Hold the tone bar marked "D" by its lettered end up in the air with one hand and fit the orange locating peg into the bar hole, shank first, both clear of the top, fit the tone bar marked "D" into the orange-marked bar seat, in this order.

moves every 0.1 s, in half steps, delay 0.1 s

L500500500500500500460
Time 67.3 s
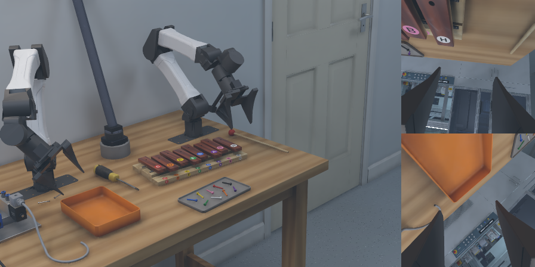C520 R411668615571567476567447552075 L531670723544565438584494553075

L500496476500500500460
L500490440498502498460
L493492396500504500479
L484490353500506500500
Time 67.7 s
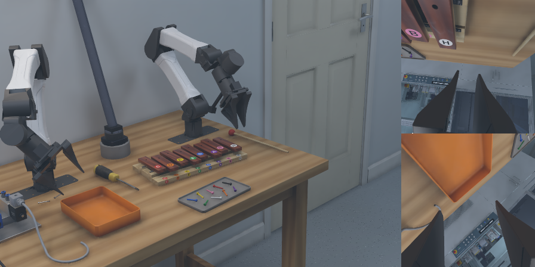C520 R411668615571567476567447552075 L529672721541567438586495551023

L480490325498506500500
L480494313498504502500
L479502309498502504500
L477506307500502504500
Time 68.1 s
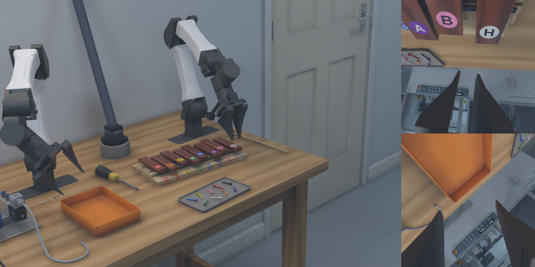C520 R411668615571567476567447552075 L523675698532572438591495541023

L467514312503506508500
L456524323509510511500
L451538333511514515500
L449554343515514515500
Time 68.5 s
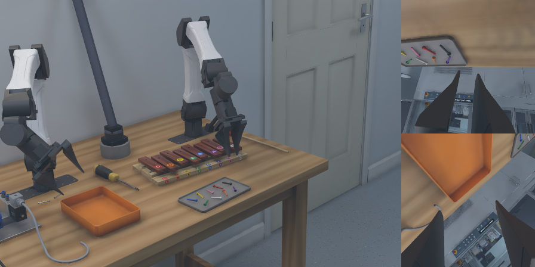C520 R411668615571567476567447552075 L518677671525575439594498535023

L451564371517512513500
L455566401517510513500
L462556434
L471538462511504509500
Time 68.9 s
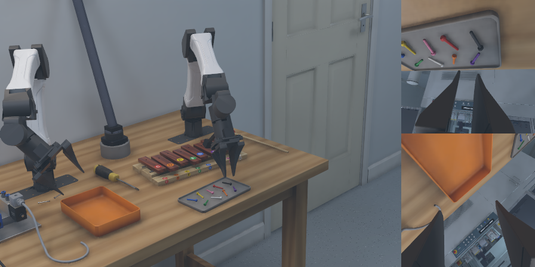C520 R411668615571567476567447552075 L513685650518579441596500529023

L481522479
hold
hold
hold
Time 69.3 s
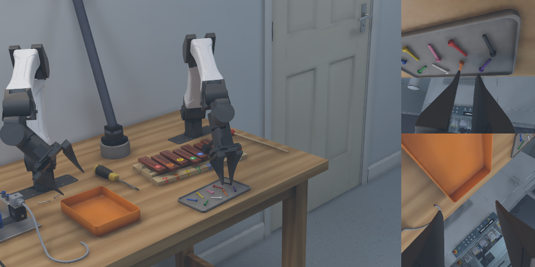C520 R411668615571567476567447552075 L511688647517580443596500528023

L488506495
L487494491494498500500
L485480489486496497500
L481478487482494495500
L483482487482494495500
L487500493488494497500
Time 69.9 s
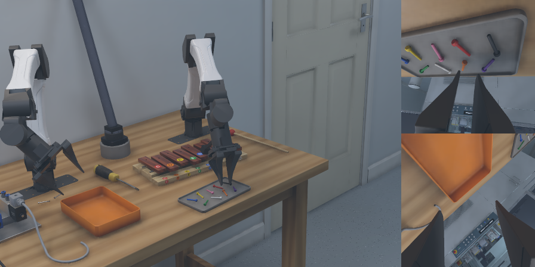C520 R411668615571567476567447552075 L510688647517580442596500528023

L497516490494494496500
L501522492
L502530496
L500536500
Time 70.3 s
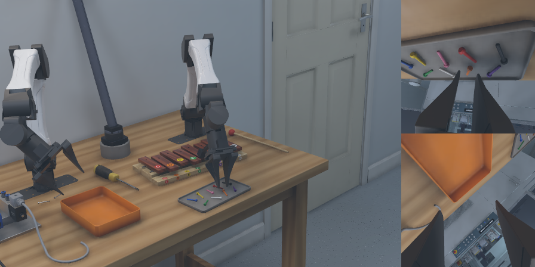C520 R411668615571567476567447552075 L508689646518578440596500529023

L498542504502496500500
L498540504
L498538504
hold
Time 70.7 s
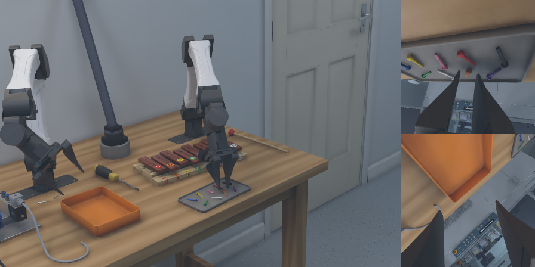C520 R411668615571567476567447552075 L509691646519577439596500529023

hold
hold
hold
L502510502502498500477
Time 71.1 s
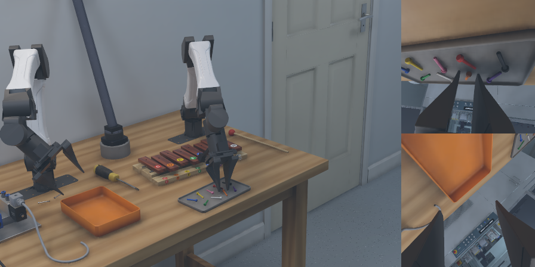C520 R411668615571567476567447552075 L509692646519577439596500529023

L504498500500500500500
L504494498498500500500
L504494498
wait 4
R507506508506498498479 L498446494499514492500
R513510515510496495500 L493400492501530482500
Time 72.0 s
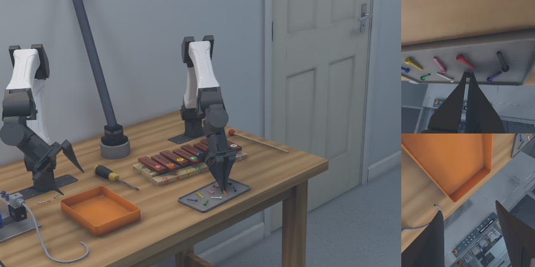C520 R411668615571567476567447552075 L509692646519577439596500530007

R517512517512496493500 L484362501508548465500
R519514517511494491500 L475338514515566451500
R519514517 L449358547524582442500
R517514515511496489500 L427402583538590435500
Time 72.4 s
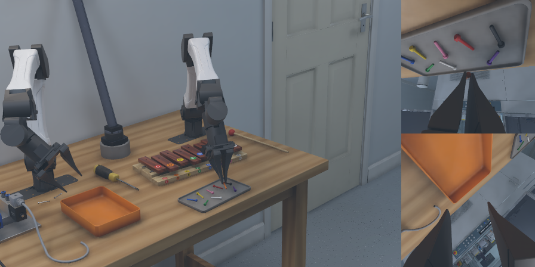C520 R411669615571567478566447552054 L509682645518577438598491517007

R513512509507496491500 L417446608546594431500
R510510505504496494500 L414474616549594429500
R523512516504498504500 L416486618547594427500
R542512535505498518500 L421480613543592427500
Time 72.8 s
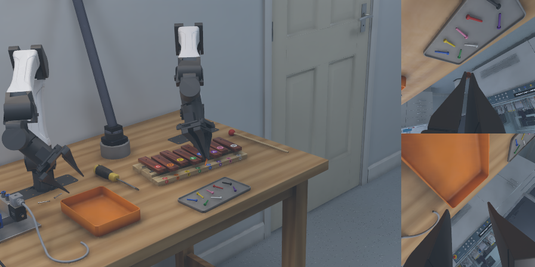C520 R412670616573566481565444552054 L495668652513579440591466476007

R574508559510498531500 L425466605537592429500
R595502578513498545500 L428454597532590432500
R602508585516504557500 L430452591528588434500
R604516583520508565500 L432454587526586436500
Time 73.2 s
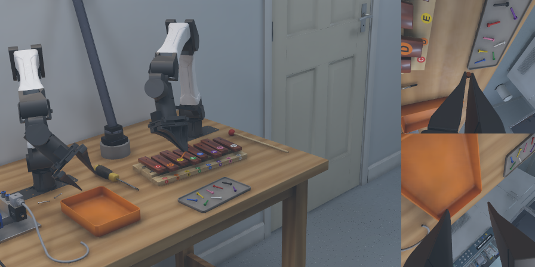C520 R422671625568572490564447556054 L479666666513585449560452435007

R604520581521514569500 L429450581522586438500
R602530583521516573500 L425446573518584439500
R598532592519516573500 L426456569520586439500
R599528596517514571500 L426470567522586436500
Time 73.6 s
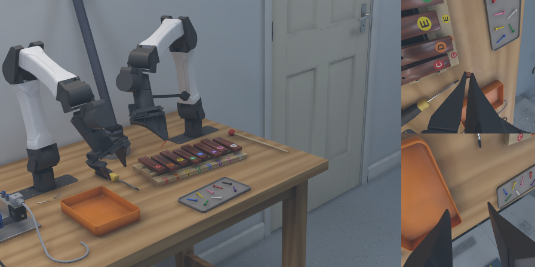C520 R441673639548588501572460557054 L465661676513586452517450415007

R603526597515514569500 L426474563524588432500
R603530601514512567500 L426474559523588430500
R600538610516510565500 L429474549523586430500
R586542617518508563500 L436478532523582430500
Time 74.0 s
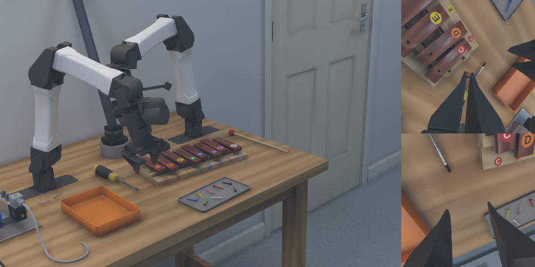C520 R460676653522597508579477556054 L451658686516587454470460413007

R563540604510508555500 L455486515524574432500
R542534585501508546500 L472494502522564434500
R518520563494508536500 L491500489518550441500
R503508542490508527500 L505502480515538451500
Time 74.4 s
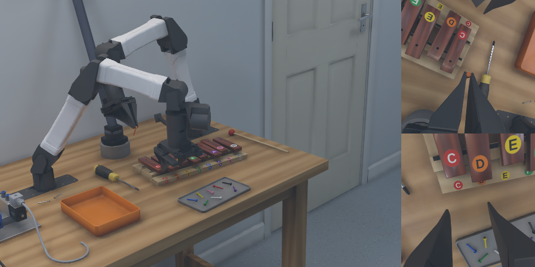C520 R475682668501599515582491556054 L441657690523587456434481427007

R496502524 L509502479510526463500
hold
hold
R494510498
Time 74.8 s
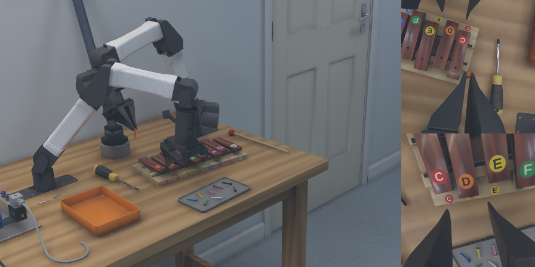C520 R477682674494599512583499555054 L442658689532585458422498437007

R498510498496504506500 L501492488
R502508504496502498500 L501494488497504492500
R507506508495500490500
R505514514495500488500
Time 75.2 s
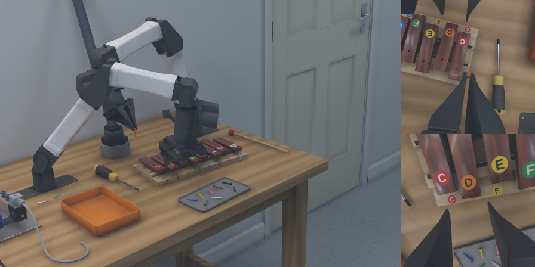C520 R476682674492599511584500554054 L442658689533585458421500438007

R503518518
R507512518493500486500
R513504515
R513500509493502484500
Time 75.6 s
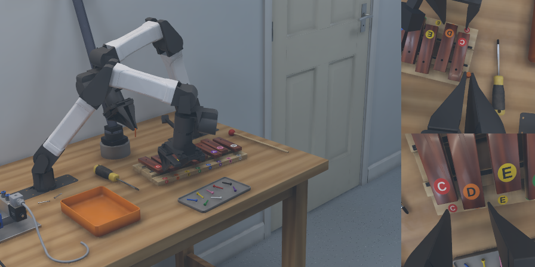C520 R474687676491599511584501555054 L442658689533584458421500439007

R513498507
R510494503
hold
hold
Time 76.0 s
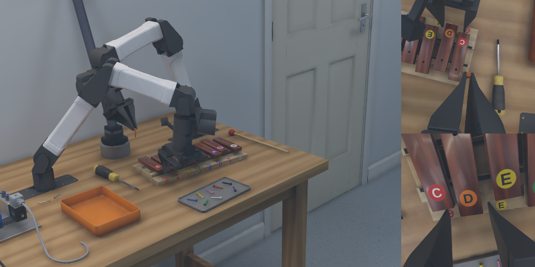C520 R475689677494599510584500555054 L442658689533584458421500439007

R508484501497502490500
hold
hold
R504488500498502494460
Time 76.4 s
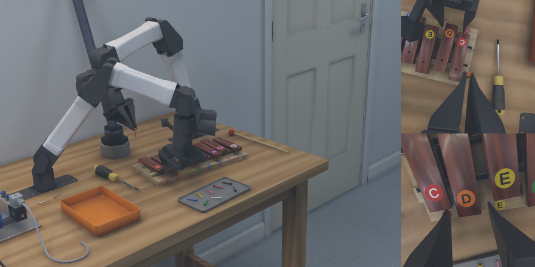C520 R475689677495599510584499555054 L442658689533584458421500439007

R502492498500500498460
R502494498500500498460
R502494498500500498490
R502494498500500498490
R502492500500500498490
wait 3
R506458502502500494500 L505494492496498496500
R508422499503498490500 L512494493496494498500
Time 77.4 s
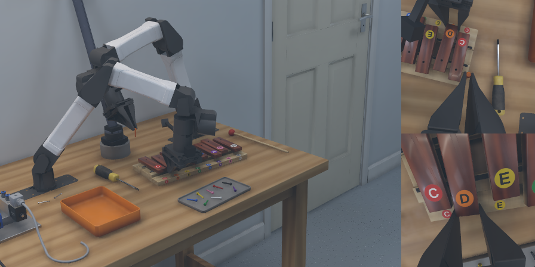C520 R475690677495599510584499555029 L442658689533584458421500439007

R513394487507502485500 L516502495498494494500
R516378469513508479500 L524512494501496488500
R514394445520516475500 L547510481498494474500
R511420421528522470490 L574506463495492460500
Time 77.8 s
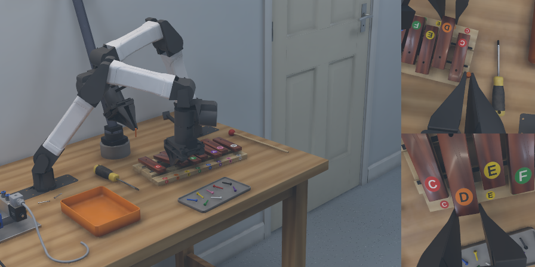C520 R478681675500599511584494553030 L443658689533584458421500438007

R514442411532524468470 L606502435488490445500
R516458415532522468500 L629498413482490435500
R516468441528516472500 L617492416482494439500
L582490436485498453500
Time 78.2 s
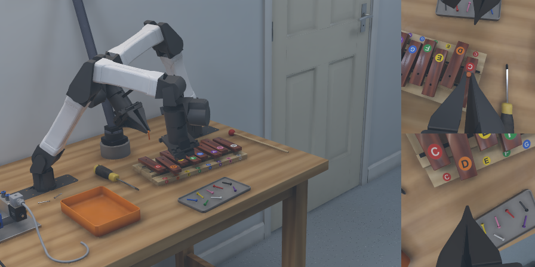C520 R479675661512597522590480538000 L456658682551575458427512432007

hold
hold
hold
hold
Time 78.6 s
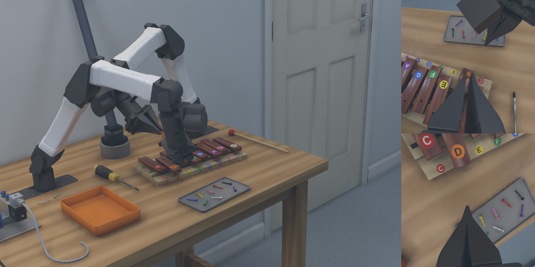C520 R480674658518595527590473534000 L463657676560566455430517431007

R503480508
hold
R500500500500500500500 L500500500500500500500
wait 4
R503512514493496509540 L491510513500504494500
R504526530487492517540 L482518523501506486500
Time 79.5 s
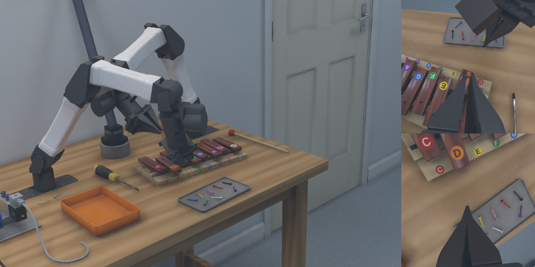C520 R481674658518594527590473534000 L463656676561565455430517431007

R503538550478484528540 L470522534499510484500
R501548568472480534523 L462522539497512482500
R493552569470480536500 L468518534495510484500
R484546555472484536500 L480514525495508486500
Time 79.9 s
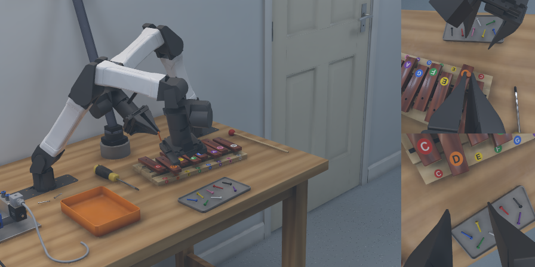C520 R482676663512597523589479541054 L459658679560564452427519434007

R482532529478490528500
R486520505483498519500
hold
hold
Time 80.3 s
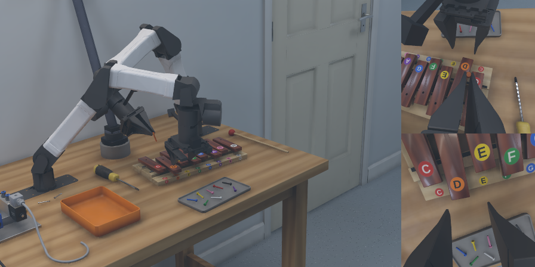C520 R481680672499599514586494551054 L456659682560562450426521436007

R500504496496502500500
R504498502497502492500
R504504504
R500512504
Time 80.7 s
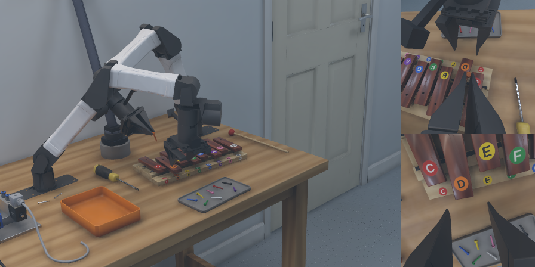C520 R481680671498599512586496551054 L456659682560562449426521436007

R500512502
R504506502497504490500
R504506502
R504506502495504490500
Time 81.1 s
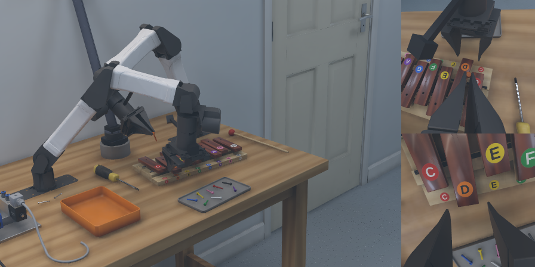C520 R479685672496599512586498551054 L456659682561562449426521436007

R504504502
R506500502
R508492501
hold
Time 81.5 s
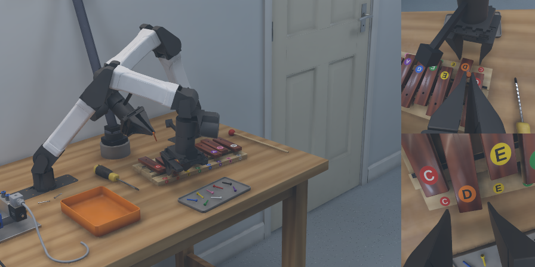C520 R478689672496599512587498550054 L456659682561562449426521436007

hold
hold
R504488500498502496460
R504494498500500498460
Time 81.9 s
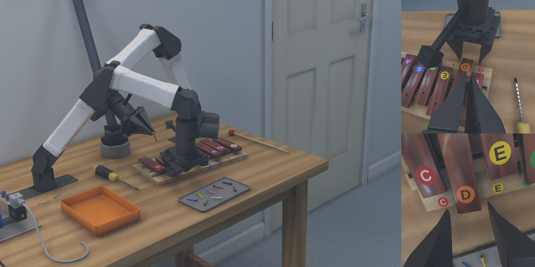C520 R478689672497599512587497550054 L456659682561562449426521436007

R504496498500500498460
R504496498500500498470
hold
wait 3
R506488504500500494511
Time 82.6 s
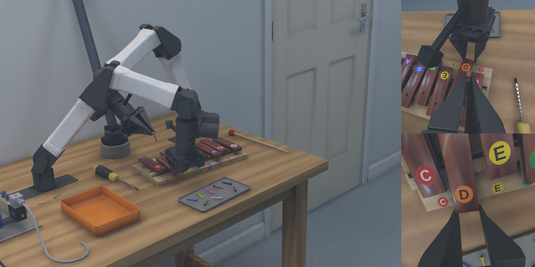C520 R478689672497599512587497550029 L456659682561562449426521436007

R507482508499500492500
R505480512
R501480516
hold
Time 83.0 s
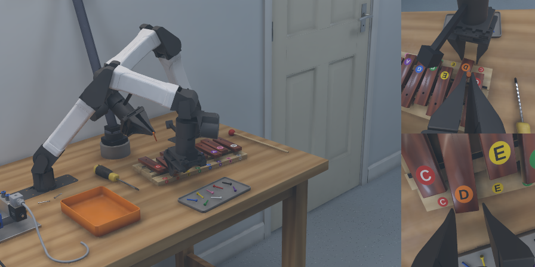C520 R478689672497599512587497550040 L456659682561561449426521436007

hold
hold
hold
R506488502500502494460
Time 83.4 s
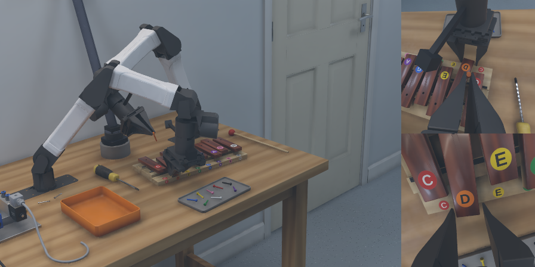C520 R478689673497599512586497551040 L456659682561561449426521436007

R504494498500500498500
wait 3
R506494500
hold
hold
R508478499500500494500 L502500500498500496500
R512462499499500490500 L502498500500500500500
R510438499501498490500
R510412497503498488500 L500496500498500502500
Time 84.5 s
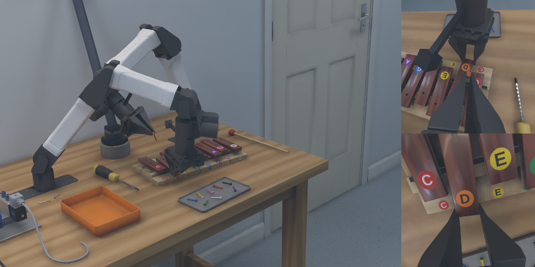C520 R478689673496599512586497550029 L456659682561561449426521436007

R511388479513504481500 L500484496494500502500
R509378457522510472500 L501472486490500505500
R506394433534518468500 L528460468488496505500
R506414413540522463500 L553450448486490503500
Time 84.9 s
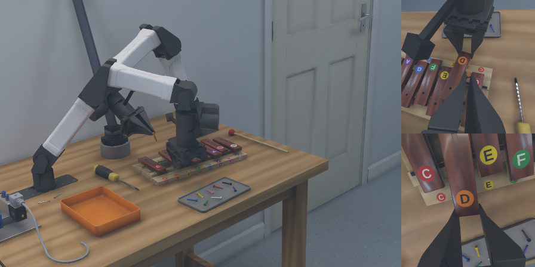C520 R480682671501599514587492549029 L457659682561561450426521436007

R509436421538520463500 L568442437486488501500
R509458447532514470500 L566438437484488501500
R509470481524504476500 L543444453486494499500
L518454471
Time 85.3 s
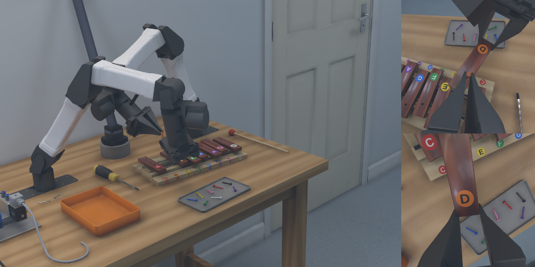C520 R480674657516595526591475534029 L465657676564561453431519430007

hold
hold
R505482510505498492500 L496492498500502504500
R505488508504498496500 L492512507506502506500
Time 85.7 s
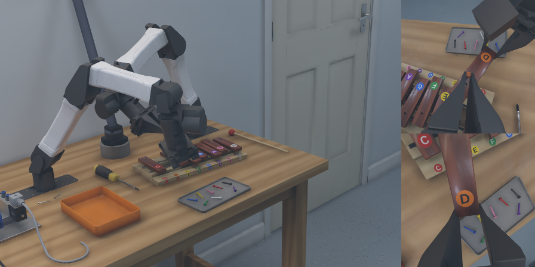C520 R481673656520593531590470532029 L468655674565560453432519429007

R503488508 L491518509509502507500
R505486510506500496500 L491522511511502509500
L493520509511502509500
hold
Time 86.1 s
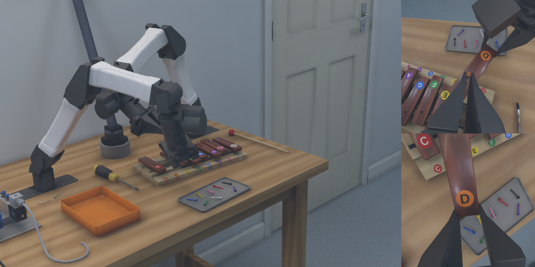C520 R481673656520593532590470532029 L467656674564562454431519430007

L496514506508502505500
hold
hold
hold
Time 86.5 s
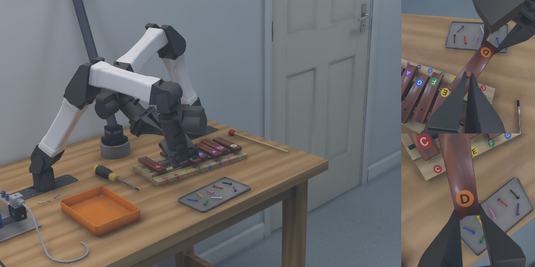C520 R481673657520593532590469531029 L467657674563564455431519430007

R498488506504500500500 L496510504504500506500
R492490505502500502500 L496510506505500508500
R490490505502500504500 L494512506
L494512506505500508500
hold
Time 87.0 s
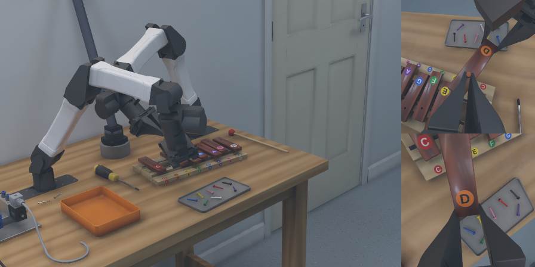C520 R481673657520593532590470531029 L466658675562565456431519431007

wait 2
R498492502
L498508502
R500494498498500500500 L498516500502498502500
R502498494494500500500 L500524498502496498500
R501498492 L500526498
